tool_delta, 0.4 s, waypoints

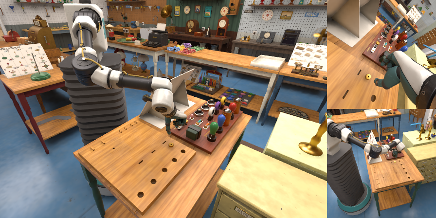R 53 488 633, 0 100 0, 62 0 79, 29, tips 15 16 124, 15 78 125, 7 43 75, -10 40 66, -21 39 60. Base. Camera 597, 1 51 86, 100 -1 0

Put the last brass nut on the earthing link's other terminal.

R500497514500500500496t500504500i500498500m500500500r500500500l500500500
